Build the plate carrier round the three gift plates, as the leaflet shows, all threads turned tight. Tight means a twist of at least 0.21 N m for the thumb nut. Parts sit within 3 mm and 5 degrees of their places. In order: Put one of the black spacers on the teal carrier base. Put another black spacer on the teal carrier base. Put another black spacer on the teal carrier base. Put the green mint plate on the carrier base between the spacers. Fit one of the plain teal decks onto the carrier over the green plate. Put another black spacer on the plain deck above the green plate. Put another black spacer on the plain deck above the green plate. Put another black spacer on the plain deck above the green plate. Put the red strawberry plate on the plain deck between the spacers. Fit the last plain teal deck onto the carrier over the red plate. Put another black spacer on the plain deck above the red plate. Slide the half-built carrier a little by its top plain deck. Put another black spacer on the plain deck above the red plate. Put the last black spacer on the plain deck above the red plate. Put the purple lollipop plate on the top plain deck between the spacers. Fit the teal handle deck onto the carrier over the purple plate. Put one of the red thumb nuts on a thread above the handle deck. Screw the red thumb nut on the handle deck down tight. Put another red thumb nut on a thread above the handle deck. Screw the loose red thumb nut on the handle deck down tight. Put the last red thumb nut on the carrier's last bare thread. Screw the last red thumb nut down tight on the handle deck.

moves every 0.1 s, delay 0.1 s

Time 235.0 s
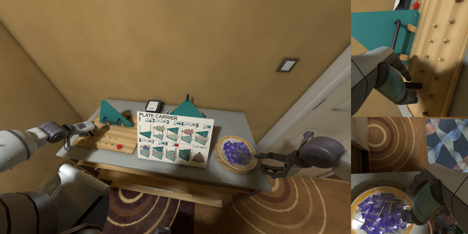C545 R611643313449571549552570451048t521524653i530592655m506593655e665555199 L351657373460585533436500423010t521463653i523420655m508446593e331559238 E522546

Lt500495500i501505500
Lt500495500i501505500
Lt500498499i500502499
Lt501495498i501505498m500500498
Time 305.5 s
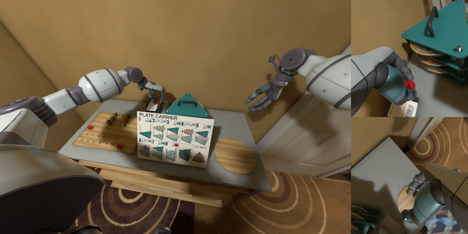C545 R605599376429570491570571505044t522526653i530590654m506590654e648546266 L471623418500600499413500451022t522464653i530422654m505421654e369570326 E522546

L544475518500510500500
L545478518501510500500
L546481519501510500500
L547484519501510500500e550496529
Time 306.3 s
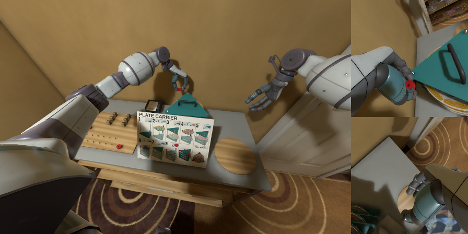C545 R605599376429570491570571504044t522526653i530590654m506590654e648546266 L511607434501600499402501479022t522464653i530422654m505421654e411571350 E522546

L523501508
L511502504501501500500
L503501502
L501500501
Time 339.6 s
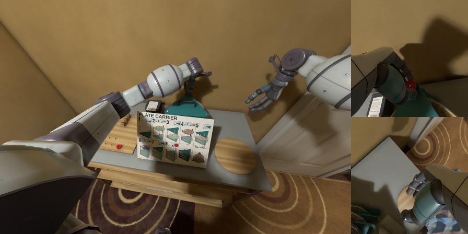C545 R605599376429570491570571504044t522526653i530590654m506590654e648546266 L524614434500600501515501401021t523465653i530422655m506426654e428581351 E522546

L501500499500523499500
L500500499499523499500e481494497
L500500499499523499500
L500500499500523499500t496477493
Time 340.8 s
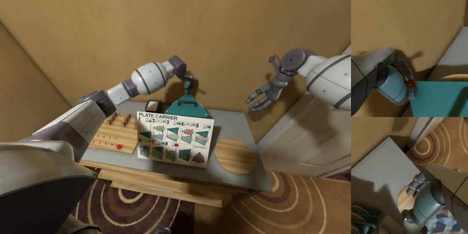C545 R605599376429570491570571504044t522526653i530590654m506590654e648546266 L524615434501600501439501421019t525463653i530421655m506427654e414578349 E522546

L500500499500509500500
L500500499499508500500t492479493
L501500499499508500500
L501500499500509500500e499496502
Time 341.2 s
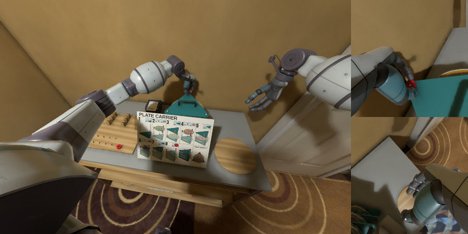C545 R605599376429570491570571504044t522526653i530590654m506590654e648546266 L524615434501600501430501429019t525463653i530421655m506427654e414578349 E522546

L501500498500509500500t491479493m501504498
L500500500500500500500
hold
hold
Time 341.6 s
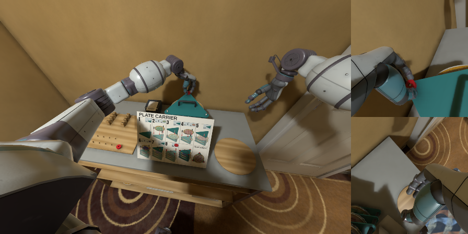C546 R605599376429570491570571504044t522526653i530590654m506590654e648546266 L524614434501600501425501434019t524464653i530421655m506427653e413577349 E522546

L500500500t491480493
hold
Lt495482494i499517494
Lt496492498i500508498m500502499
Lt501500500i500499500m500499500
hold
Lt500501500m500499500
Li500500499m500499500
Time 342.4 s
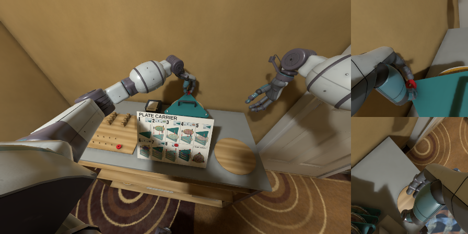C545 R605599376429570491570571504044t522526653i530590654m506590654e648546266 L524614434501600501426501433023t525465653i530419655m505425654e413577349 E522546

L500500500500500500500t499502500i500499500m500498500
Lt498506500i500494500m500492500
Lt497510500i499490500m501485500
Lm501486500
L500500500t499504500i500496500m501493501
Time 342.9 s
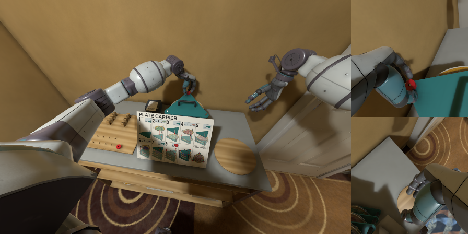C545 R605599376429570491570571505044t522526653i530590654m506590654e648546266 L524614434501600501426501433040t522473653i530411655m506413654e413577349 E522546

Lt499500500
hold
L500495500i500501500
L500489500
L496478497
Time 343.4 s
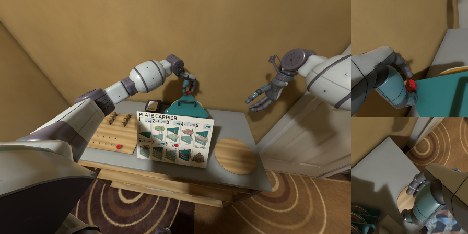C545 R605599376429570491570571504044t522526653i530590654m506590654e648546266 L524613434501600501426501433044t521474653i530410655m506410655e413576349 E522546

L490469492500501500500
L479468485500502500500
L467475476499503500500
L460481471499504500500
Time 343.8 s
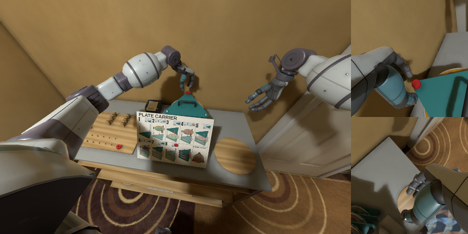C545 R605599376429570491570571505044t522526653i530590654m506590654e647546266 L517601429501600502425502434044t521474653i530410655m506410655e407572348 E522546

L458482470499504500500
L459482470499504500500
L460482470499504500500e457484479
L460483470498504501500
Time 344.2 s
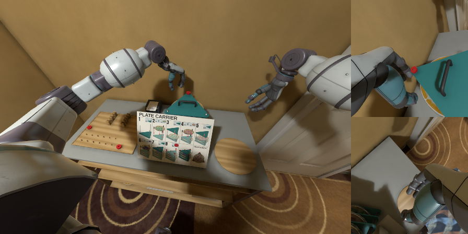C545 R605599376429570491570571505044t522526653i530590654m506590654e648546266 L500593416501600502421502439044t521474653i530410655m506410655e389569340 E522546

L459482471498503501500
L459482471499503500500
L459482470499504500500
L459483470498504500500
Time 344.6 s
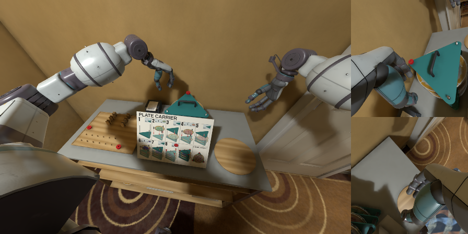C545 R605599376429570491570571505044t522526653i530590654m506590654e648546266 L482585403501600502418502443044t521474653i530410655m506410655e370561329 E522546

L458484470498504500500
L458489470498504500500
L457493469498504500500
L457499469499503500500
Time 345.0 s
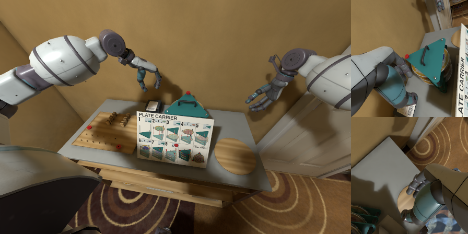C545 R605599376429570491570571504044t522526653i530590654m506590654e648546266 L464579390501600501415501448044t521474653i530410655m506410655e353551314 E522546

L457505469499503500500
L458512470499503500500
L459519471498503500500
L461526474498503500500e483462454
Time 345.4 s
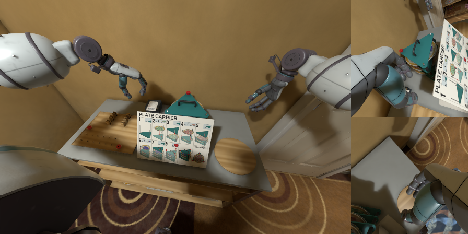C545 R605598376429570491570571505044t522526653i530590654m506590654e648546266 L446582376500600501413501452044t521474653i530410655m506410655e340533292 E522546

L465532476499502499500
L468537479499502499500
L471541480
L474543483
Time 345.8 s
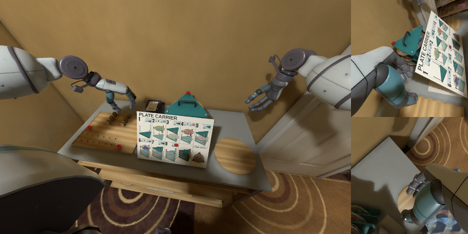C545 R605599376429570491570571505044t522526653i530590654m506590654e648546266 L431597366501600500411501455044t521474653i530410655m506410655e334518275 E522546

L476544484500501500500
L476545485
L477545485
L477545484500501501500
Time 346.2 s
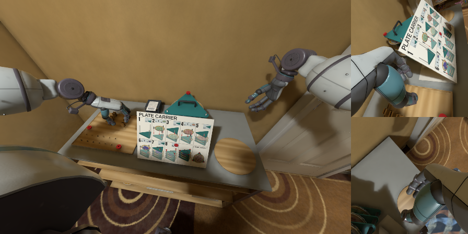C545 R605599376429570491570571505044t522526653i530590654m506590654e648546266 L421616359501600500410501456044t521474653i530410655m506410655e334514270 E522546

L477545484
L478546485
L479547486500501500500
L483546488
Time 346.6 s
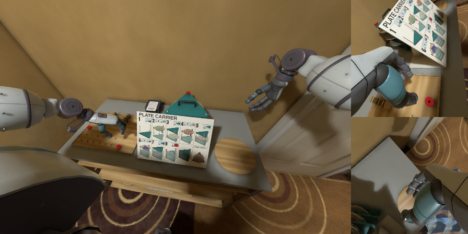C545 R605599376429570491570571505044t522526653i530590654m506590654e648546266 L411637353501600500410501457044t521474653i530410655m506410655e333516269 E522546

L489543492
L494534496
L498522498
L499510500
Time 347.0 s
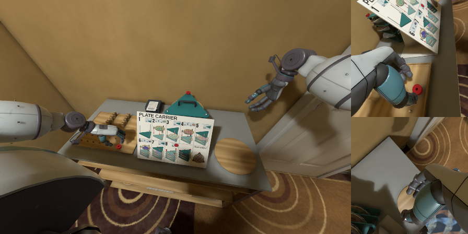C545 R605599376429570491570571504044t522526653i530590654m506590654e648546266 L407653350501600500410501457044t521474653i530410655m506410655e333523273 E522546

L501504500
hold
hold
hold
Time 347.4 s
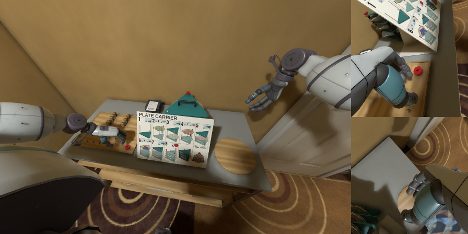C545 R605599376429570491570571505044t522526653i530590654m506590654e648546266 L407655350501600500410501457044t521474653i530410655m506410655e333524275 E522546

L506500499
L515501498
L526501496500500501500
L533501496
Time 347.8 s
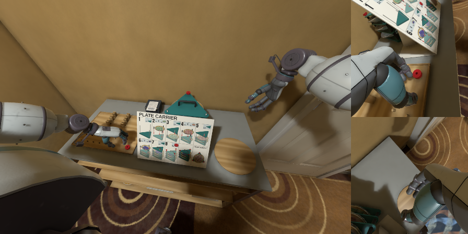C545 R605599376429570491570571505044t522526653i530590654m506590654e648546266 L411656349501600500410501457044t521474653i530410655m506410655e334525276 E522546

L529500497
L519500498
L509500499500500500500
hold
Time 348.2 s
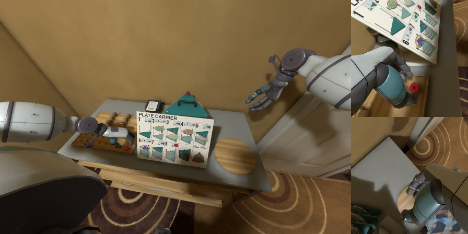C546 R605599376429570491570571504044t522526653i530590654m506590654e647546266 L422656348500600500410500457044t521474653i530410655m506410655e335526281 E522546

hold
hold
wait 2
L501499500
hold
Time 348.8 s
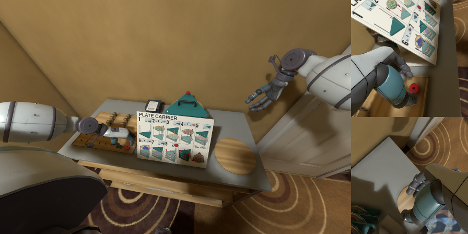C545 R605599376429570491570571504044t522526653i530590654m506590654e648546266 L422656348500600500410500457044t521474653i530410655m506410655e335527281 E522546

hold
hold
L500504500500499500500
L500509500
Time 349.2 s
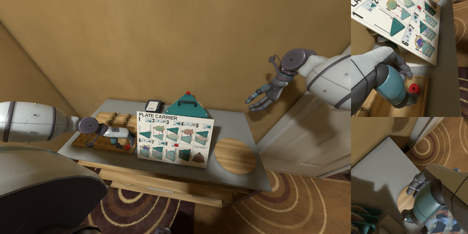C545 R605599376429570491570571505044t522526653i530590654m506590654e648546266 L422656348500600500410500457044t521474653i530410655m506410655e335527281 E522546

L500512500
L499512501
L499511500
L500509499
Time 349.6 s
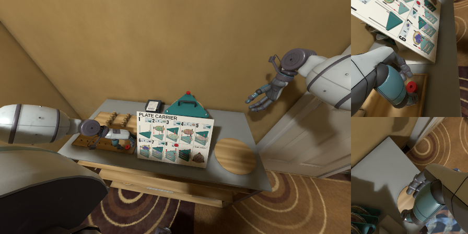C545 R605599376429570491570571504044t522526653i530590654m506590654e648546266 L422661348500600500410500456044t521474653i530410655m506410655e336529283 E522546

L500505499
hold
hold
Lt500499500i500503500m500502500
Lt500495500i500506500m500505500
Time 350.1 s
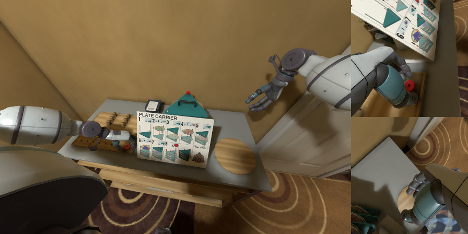C545 R605599376429570491570571505044t522526653i530590654m506590654e648546266 L422662348500600500410500456044t521474653i530410655m506410655e336530284 E522546

Li500506500m500505500
Lt500496500i500506500m500505500
Lt500496500i500506500m500505500
Li500506500m499505500
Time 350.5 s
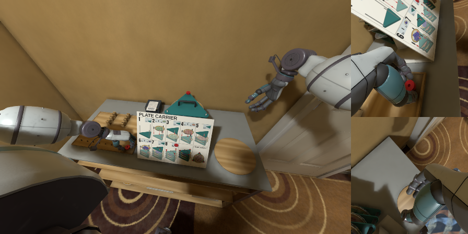C545 R605599376429570491570571504044t522526653i530590654m506590654e648546266 L422662348500600500410500456032t521470653i530418655m506416655e336530284 E522546

Lt500496500i500506500m499506500
Lt500496500i500506500m500506500
Lt500499500i500502500m500506500
Lt500498499i500503499m500501499
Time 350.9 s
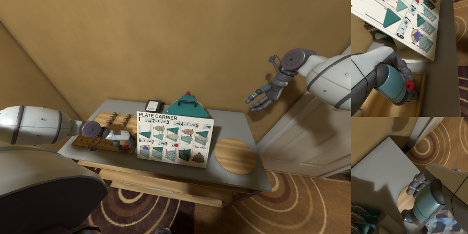C545 R605599376429570491570571505044t522526653i530590654m506590654e648546266 L422662348500600500410500456024t521467653i530424655m506422655e336530284 E522546

Lt501492498i500505498m500501498
Lt501488497i500507497m500502498
Li499506498
hold
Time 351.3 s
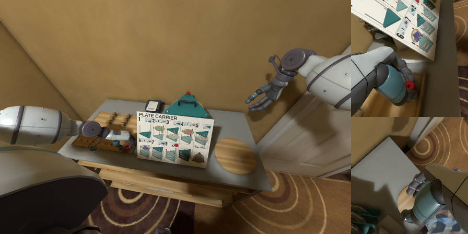C545 R605599376429570491570571504044t522526653i530590654m506590654e648546266 L422662348500600500410500456022t522466653i530425654m505422654e336530284 E522546

Lm501503499
Li500507498
hold
Lt500492499i500506499
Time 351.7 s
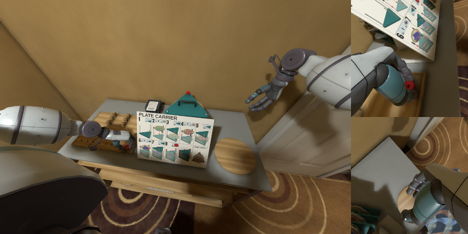C545 R605599376429570491570571505044t522526653i530590654m506590654e648546266 L422662348500600500410500456022t522466653i530424655m506422654e336530284 E522546

Lt500497500i500502500m500501500
Lt500501500i500499500m499500500
Lm500499500
Li499499500m500499500
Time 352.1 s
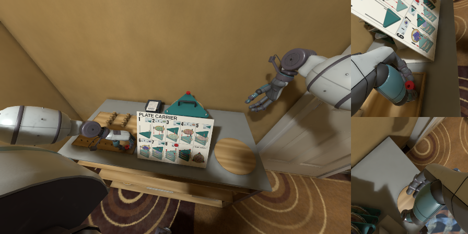C545 R605599376429570491570571505044t522526653i530590654m506590654e648546266 L422662348500600500410500456024t521467653i530424655m505421655e336530284 E522546

Lt500501500i499499500m500498500
Lt500503500i500496500m500497500
Lt500506500i500492500m500494500
Lt500504500i500492500
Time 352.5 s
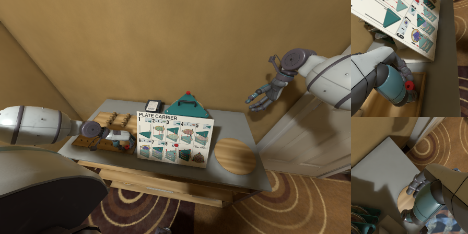C545 R605599376429570491570571504044t522526653i530590654m506590654e648546266 L422662348500600500410500456029t521469653i529421655m506419655e336530284 E522546

Lt500501500
L500500501t500498500
L500500502m500499500
L499500502
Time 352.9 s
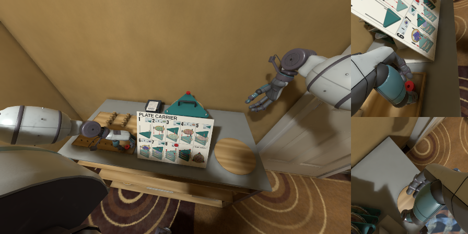C545 R605599376429570491570571505044t522526653i530590654m506590654e648546266 L422662348500600500410500456037t521471653i529414655m506414655e336531284 E522546

hold
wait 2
Lt500497500i501505500m500504500
Lt500495500i501506500m500505500
Li500506500m500505500
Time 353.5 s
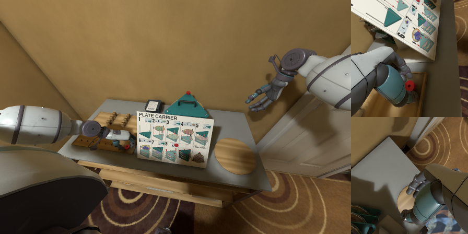C545 R605599376429570491570571505044t522526653i530590654m506590654e648546266 L422662348500600500410500456035t521470653i530415655m506414655e336531284 E522546

Lt500496500i500506500m500505500
Lt500497500i500506500m500505500
Lt500501500i500501499m500506500
Lt500498500i500503499m500501500
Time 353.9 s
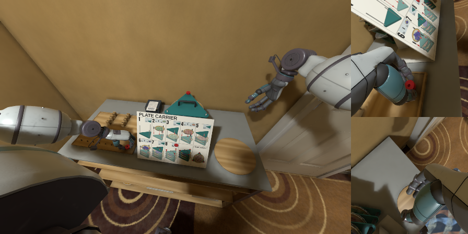C545 R605599376429570491570571505044t522526653i530590654m506590654e648546266 L422662348500600500410500456024t521466653i530422655m506421655e336531284 E522546

Lt501492498i500505498m500501499
Lt501489498i500506499
Lt501491498
Lt500491498i499507498m500503498
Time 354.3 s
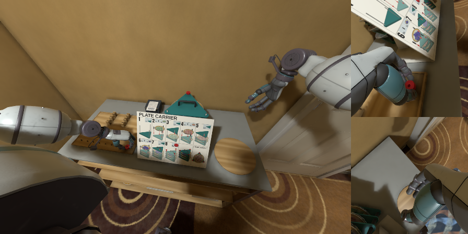C545 R605599376429570491570571504044t522526653i530590654m506590654e648546266 L422662348500600500410500456023t522465653i530423655m505422655e336531284 E522546

hold
hold
L500494501t501490498m501503499
L500485501
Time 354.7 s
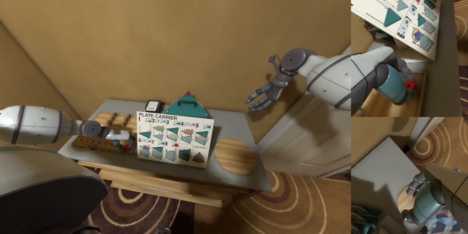C545 R605599376429570491570571504044t522526653i530590654m506590654e648546266 L422662348500600500410500456022t521465653i530423655m505422654e336531284 E522546

L501471500
L503460500i500507498
L506452502500501500500t502489497
L509449503t502488497i500508498m500504499e496482481
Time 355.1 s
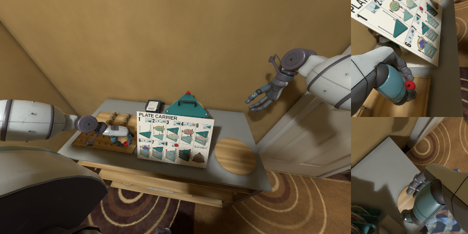C546 R605599376429570491570571505044t522526653i530590654m506590654e648546266 L422651349500600500410500456022t521465653i530423655m506422654e335524280 E522546

L510448504500502500500
L510448504
L510448504499501500500
L511447504499502500500
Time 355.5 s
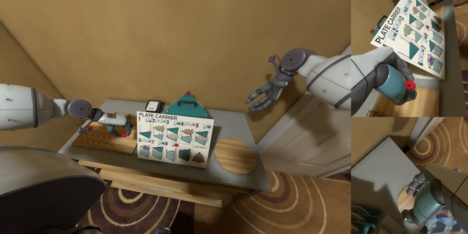C545 R605599376429570491570571504044t522526653i530590654m506590654e648546266 L426628350499600501409500458022t521465653i530423655m506422654e334516272 E522546

L512448504
L514450506500502499500
L520452507500503499500
L526455509499503500500
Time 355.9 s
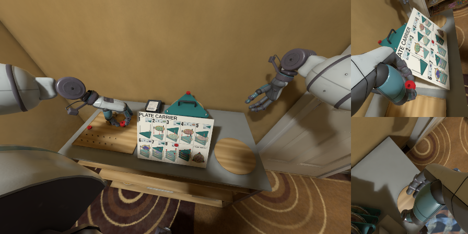C545 R605599376429570491570571505044t522526653i530590654m506590654e647546266 L431605352499600501408500461022t522465653i530423655m506422654e334512268 E522546

L533462510499504500500
L540469513500504499500
L546478514500505499500
L549487514499505500500
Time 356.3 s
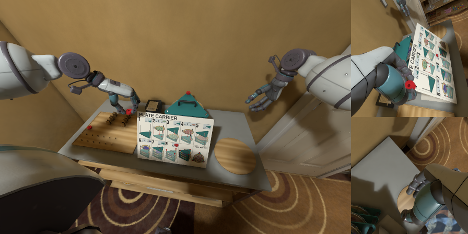C545 R605599376429570491570571504044t522526653i530590654m506590654e648546266 L445588356500600501406500466022t522465653i530423655m506422654e335520277 E522546

L551496515500505500500
L551502515500506500500
L551508514500506500500e533547553
L551512513501505499500
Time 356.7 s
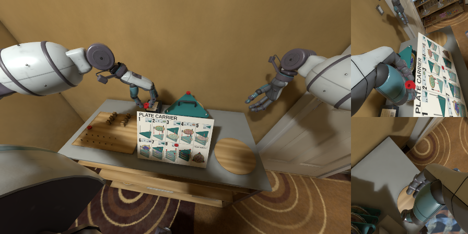C545 R605599376429570491570571504044t522526653i530590654m506590654e648546266 L467585362500600500403500474022t522465653i530423655m506422654e345542301 E522546

L551513512501505499500
L550514513500505500500
L550514513500505500500
L550515513501505500500
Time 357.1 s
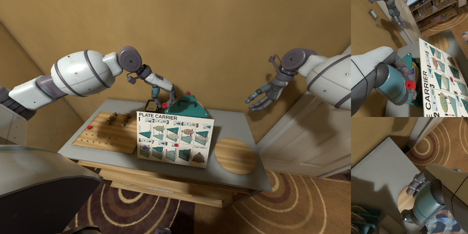C545 R605598376429570491570571505044t522526653i530590654m506590654e648546266 L489590368500600499402500481022t522465653i530423655m506422654e362559322 E522546

L550515513501505499500
L550514513501505499500e545519528
L549514513501506500500e546515526
L549514513501505500500
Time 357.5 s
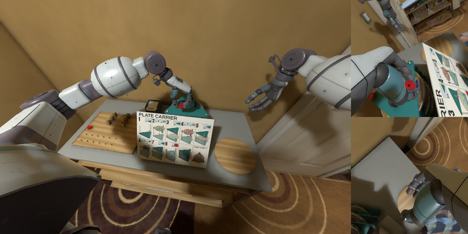C545 R605599376429570491570571504044t522526653i530590654m506590654e648546266 L511597374500600499401500489022t522465653i530423655m506422654e382570336 E522546

L550515513501505499500
L549515513501505499500
L546513513501505499500
L541511512501504499500
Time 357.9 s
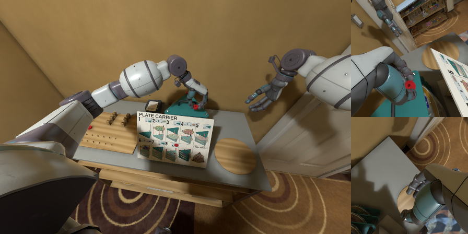C545 R605599376429570491570571504044t522526653i530590654m506590654e648546266 L533603380500600499400500497022t522465653i530423655m506422654e404577345 E522546

L529509508501503500500
L516506504
L506502502
L501501502
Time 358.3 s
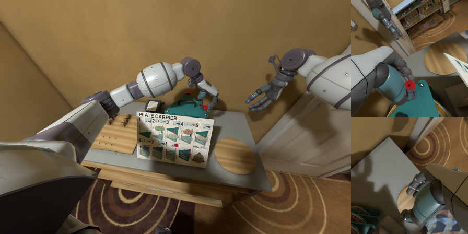C545 R605599376429570491570571504044t522526653i530590654m506590654e647546266 L546607383500600499400500502022t522465653i530423655m506422654e417579349 E522546

hold
L500501500500500499500
hold
hold
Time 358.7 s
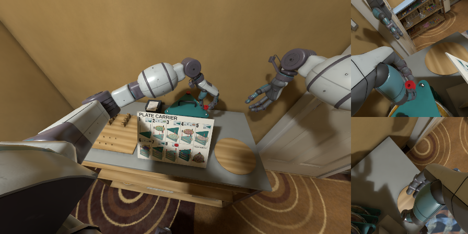C545 R605599376429570491570571505044t522526653i530590654m506590654e648546266 L547607384501600500400501502022t522465653i530423655m506422654e418580349 E522546

hold
L500500498
L501501495
L501502494499500500500
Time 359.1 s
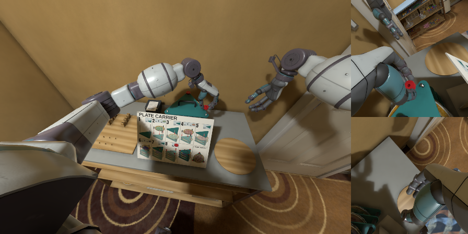C545 R605599376429570491570571505044t522526653i530590654m506590654e648546266 L547607384501600500400501502022t522465653i530423655m506422654e418580349 E522546

L501502495
L501502495499500501500
L500502495
L500502495499500500500
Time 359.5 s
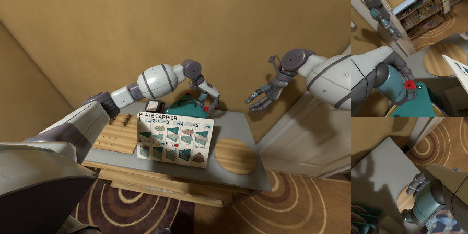C545 R605599376429570491570571504044t522526653i530590654m506590654e648546266 L547608381500600499400500502022t522465653i530423655m506422654e418580349 E522546

L501502495
L501502495499500500500
L501503495
L501504496
